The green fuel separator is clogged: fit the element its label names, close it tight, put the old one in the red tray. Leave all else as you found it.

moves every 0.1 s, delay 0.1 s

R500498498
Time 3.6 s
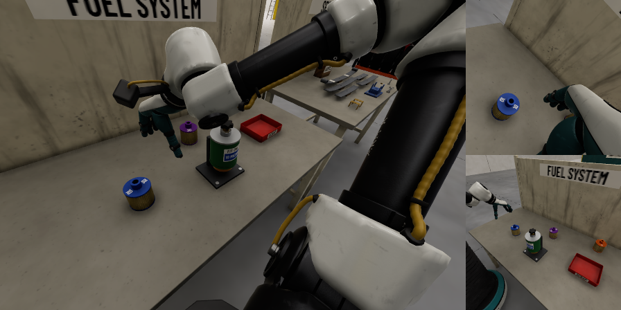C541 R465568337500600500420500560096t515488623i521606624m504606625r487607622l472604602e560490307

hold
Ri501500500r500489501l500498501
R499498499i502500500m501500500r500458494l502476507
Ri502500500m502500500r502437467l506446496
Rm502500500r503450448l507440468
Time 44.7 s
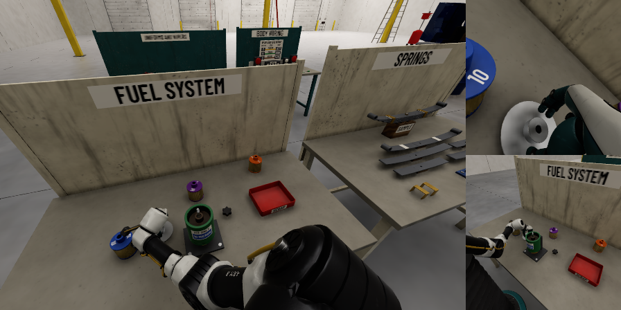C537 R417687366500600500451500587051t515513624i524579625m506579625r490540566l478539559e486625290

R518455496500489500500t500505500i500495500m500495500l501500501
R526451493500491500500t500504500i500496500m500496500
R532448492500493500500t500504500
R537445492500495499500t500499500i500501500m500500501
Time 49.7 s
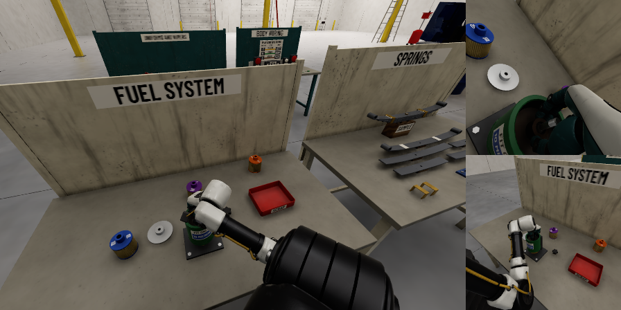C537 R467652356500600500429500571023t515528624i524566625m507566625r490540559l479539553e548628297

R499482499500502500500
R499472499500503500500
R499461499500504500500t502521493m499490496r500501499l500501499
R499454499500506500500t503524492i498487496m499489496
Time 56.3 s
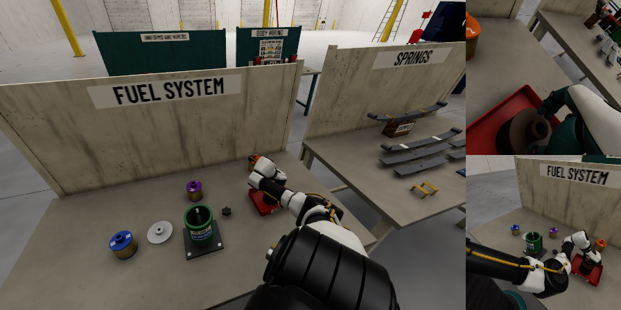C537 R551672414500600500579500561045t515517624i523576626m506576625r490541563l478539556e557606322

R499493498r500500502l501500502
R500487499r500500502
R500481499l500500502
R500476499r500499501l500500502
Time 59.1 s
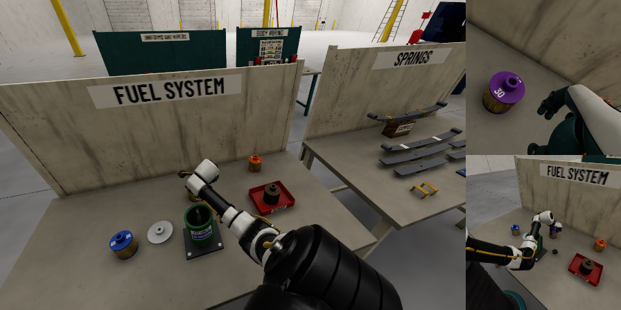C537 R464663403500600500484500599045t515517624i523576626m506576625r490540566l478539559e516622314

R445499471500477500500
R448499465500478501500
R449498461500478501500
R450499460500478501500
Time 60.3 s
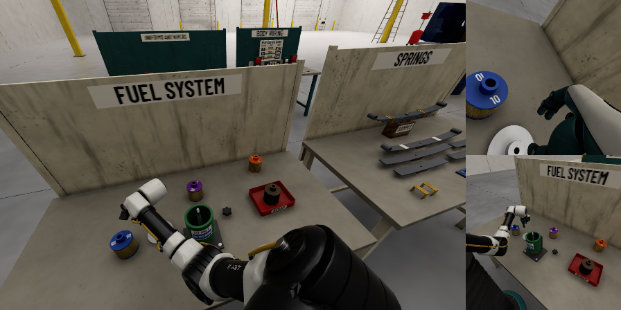C537 R408663364500600500414500552045t515517624i523576626m506576625r490540566l478539559e485622296

R455499463500480500500
R462499469500482501500
R473499477500487501500
R482498485500492500500
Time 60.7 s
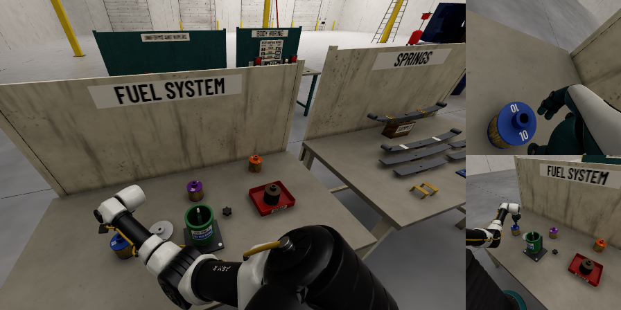C537 R391664351500600501404500527045t515517624i523576626m506576625r490540566l478539559e474616292

R491498492499496500500
hold
hold
hold
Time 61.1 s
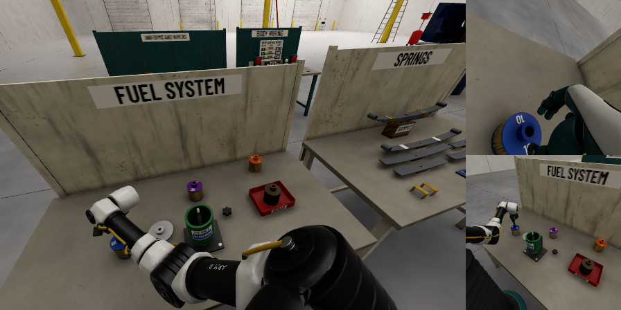C537 R387664348500600500402500522045t515517624i523576626m506576625r490540566l478539559e471613292

hold
R500498498
R500499498
R500502498
R500507498501500500500
R499512498
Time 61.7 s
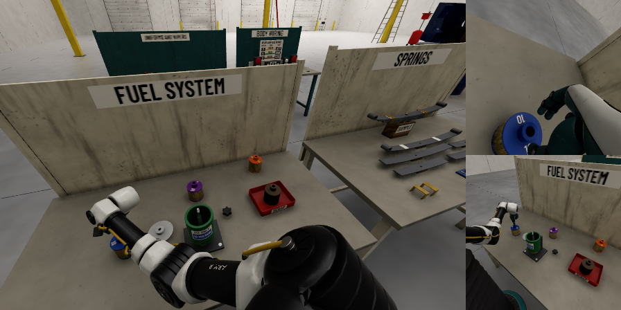C537 R387665348500600500403500522045t515517624i523576626m506576625r490540566l478539559e471613292

R499515498
R500516498
R501514498
R500509498
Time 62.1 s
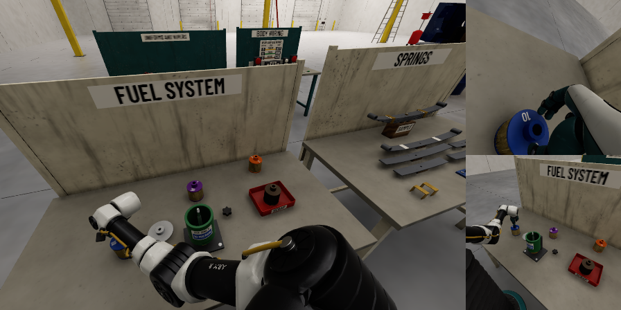C537 R387672347500600500402500522045t515517624i523576626m506576625r490540566l478539559e471613292

R500504499
hold
hold
hold
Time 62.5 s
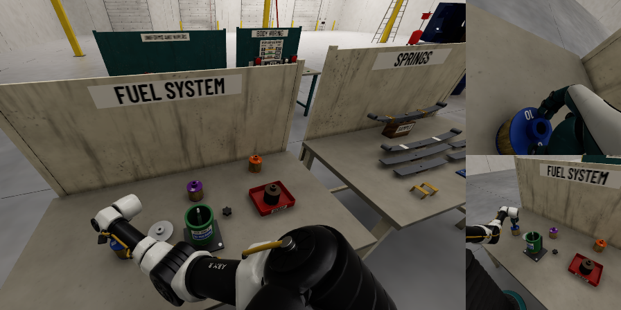C537 R387673348500600500402500522045t515517624i523576626m506576625r490540566l478539559e470613293

Rt500512500i500487500m500488500
hold
Rt500512500i500493499m500489500
Rt500500499i500497499m500498500
Rt501511497i499492498m500496498r500500499l501500499
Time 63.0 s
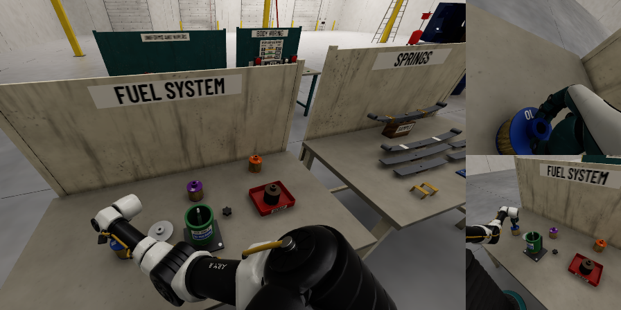C537 R387673348500600500403500522026t515525625i524566625m507566626r490540566l478539559e470613293

Rt502522492i498487496m499491495r500500497l501500497
Rt504531489i498484495m499487494
Rr500500497l501500497
Ri498483495m500487495r500500497
Rl500500498
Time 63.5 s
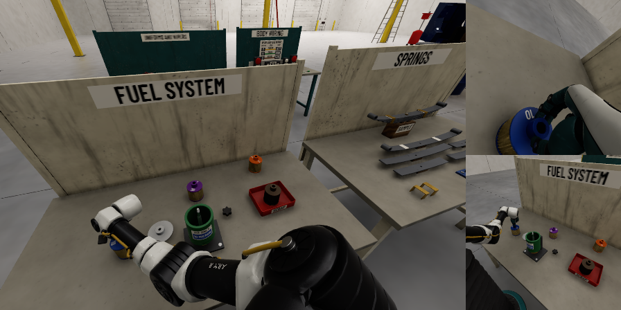C537 R387673347500600500402500522023t515527624i524565625m506565625r490540563l479539556e470613293

Rr500500497l500500498
Rt503525492i497486496m499490496l500500498
Rt502517496i498490497m499494498r500501497l500501498
Rt502515496i498491497m500495498l500501498
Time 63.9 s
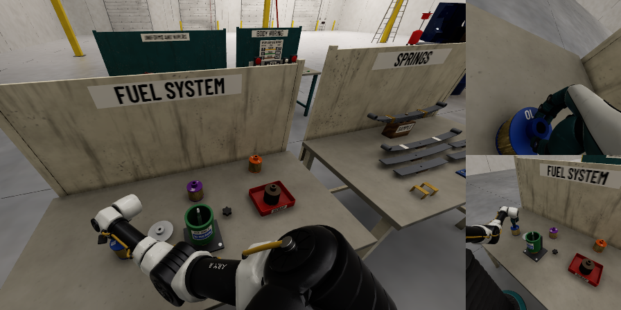C537 R387673348500600500403500522023t515527624i524565626m506564625r490540559l479539554e470613293

Rt502514496r500501498
Ri499492497m500496498r500501499l500501499
R501499499t502515496i499491498m500495498r500501499l500501499
Rt502520494i499489497m499493497r500501499l500501499
R501498498t502522493i498487496m500491496r499501499
Rt502523493r499501499
Rt503524492i498486495m500490496r500502499
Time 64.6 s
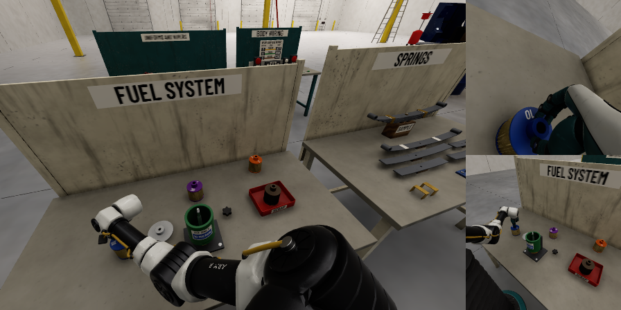C537 R387673348500600500403500522023t515527624i524565626m506565625r490542556l478542551e471613293

Rt503525492
R500495499500502500500i498486496r500501500
R500492499500504500500
R500485499500508500500t503522493i497488496m499492497
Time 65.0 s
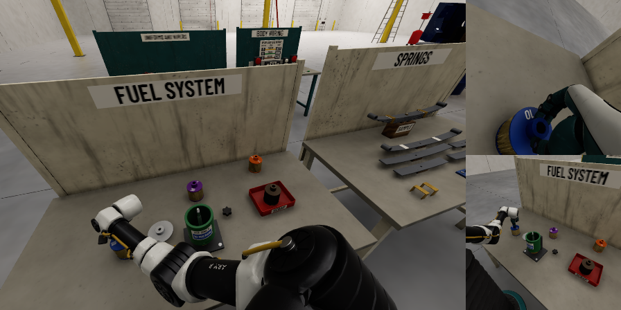C537 R387673347500600500403500524023t515527624i525565626m507564624r490543556l478542551e471613292

R502479499500511500500t502520494i497488496
R508471499500513500500t502519495
R516467500500513500500t503521493i498487496
R526462501501511500500t503524493i498486496m500491497
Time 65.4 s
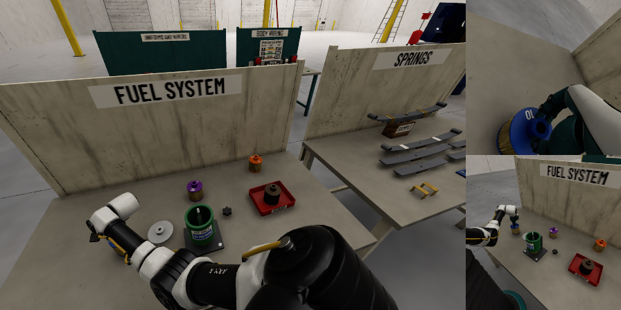C537 R388666348500600500406500535023t515527624i524565626m506564625r490543556l478542551e472615289

R535459503501509500500t503526491i498485495m500490496
R543457504500508500500t503527491i498484495m500489496
R546456505500507499500t503526491
R548455504500506499500t503525492m500490496
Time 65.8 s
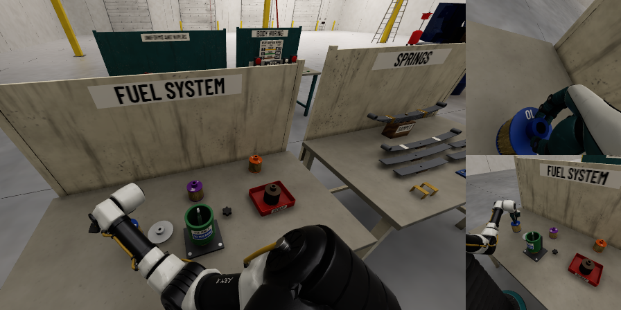C537 R403650349499600501413499549023t515527624i524565626m506564625r490543556l478542551e480623285

R548454504500506499500t502524492i498485495
R548454504499506499500t502523493i498486496m500491497
R547455504499506499500t502522493i498487496m499492497
R547455504500506499500t502521494
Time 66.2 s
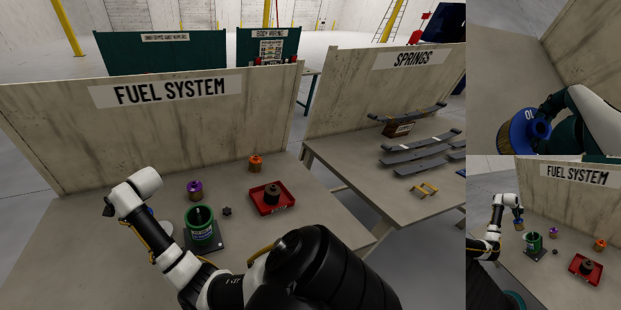C537 R419635351499600501417499555023t515527624i524565626m507564625r490543556l478542551e485625287

R548454504500506499500t502520494m499493497
R549456504500505499500t502519494i498488496m500493497
R549460505500505500500
R550470505500506500500
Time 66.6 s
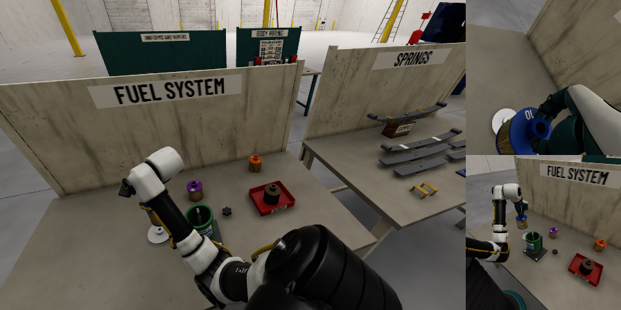C537 R439617353500600501422499563023t515527624i524565626m506564625r490543556l478542551e497626300

R550480505499506500500t503522494i498487496m500492497
R546489504499505499500t503523493i497486496m500491497
R538496503500503499500
R530500502500503500500t502522493
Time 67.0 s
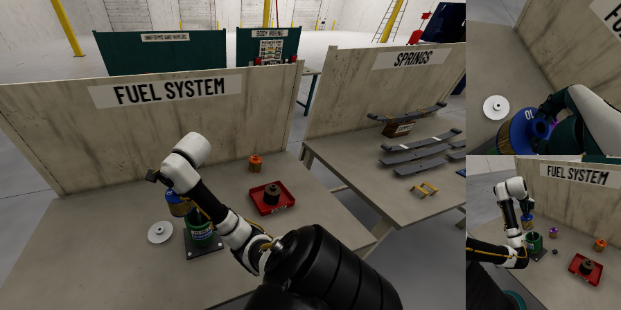C537 R456611355499600501427499568023t515527624i524565626m506564625r490543556l478542551e518623312

R524501500t502521494m500492497
R519500500499502500500
R511500499t502520494i499487496m500493497
Rt502519494
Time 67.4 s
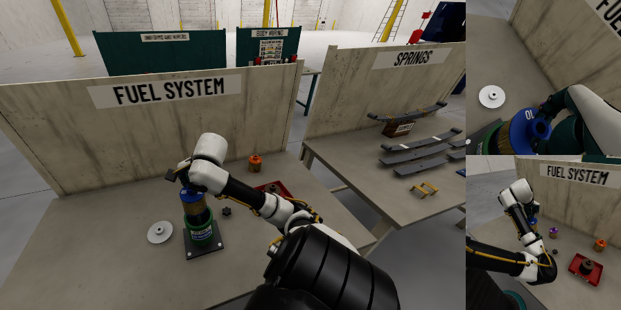C537 R466612356500600501429499570023t515527624i523565626m507564625r490543556l478542551e549609324

hold
Ri498488496
hold
Rt502521494i498487496
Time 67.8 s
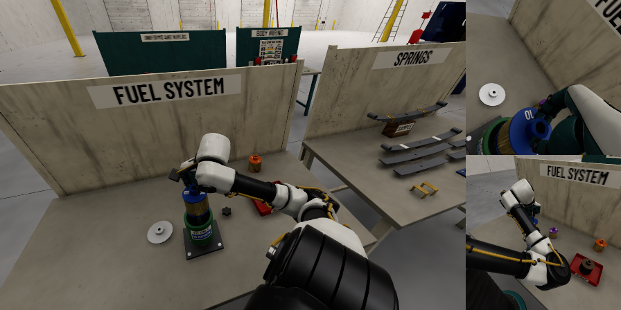C537 R468612356500600500429500571023t515526624i524565626m507564625r490543556l478542551e555602326

hold
R497499499
R496499499
hold
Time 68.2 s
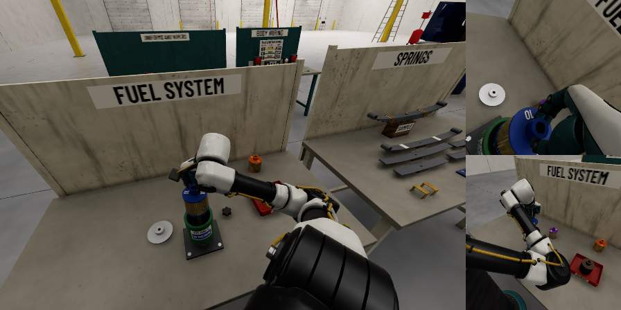C537 R467612356500600500429500571023t515526624i525565626m507564625r490543556l478542551e553604325

hold
hold
hold
hold
R498499500
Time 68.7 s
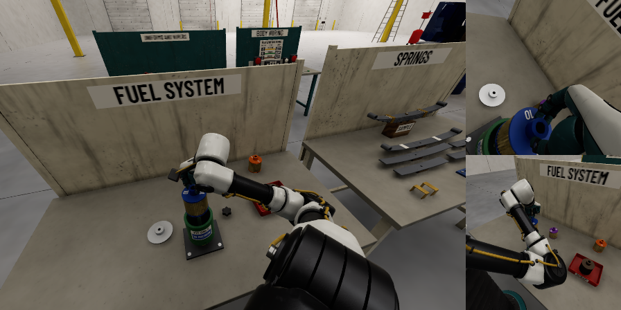C537 R467612356500600500429500571023t515526624i525565626m507564625r490543556l478542551e553605325

R497502501
R497505501
R497511500
R498517499
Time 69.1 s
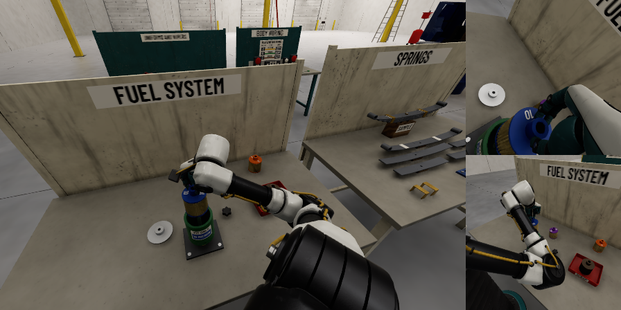C537 R467614357500600500429500571023t515526624i525565626m507564625r490543556l478542551e552607323

R498525499
R499530499
R499534498
R499535498
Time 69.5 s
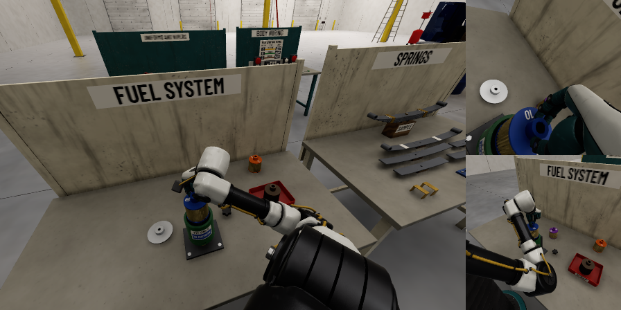C537 R467624357500600500429500571023t515526624i525565626m507564625r490543556l478542551e551613318

R499537498
R499536499
R499536499
R499534499
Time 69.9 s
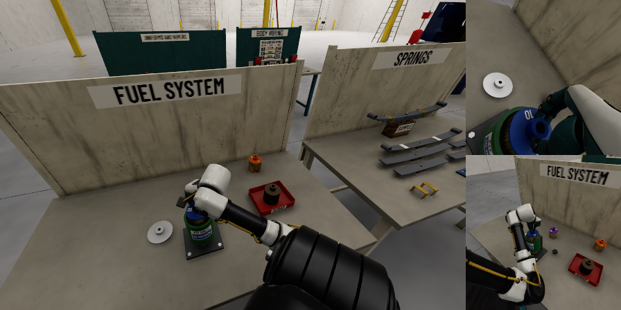C537 R467641357500600500429500571023t515526624i525565626m507564625r490543556l478542551e549624304

R499530499
R500525499
R499516499
R499508499
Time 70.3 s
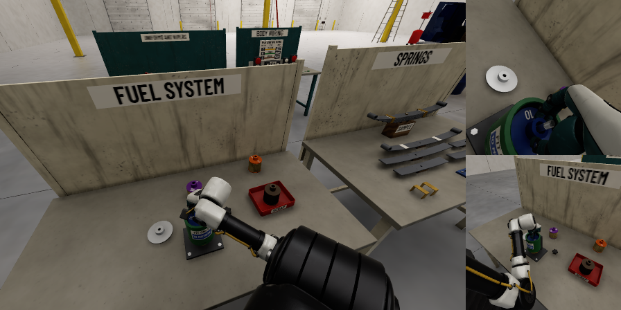C537 R467651357500600500429500571023t515526624i525565626m507564625r490543556l478542551e548627298

R499502499
hold
hold
Rt503521494i497487496
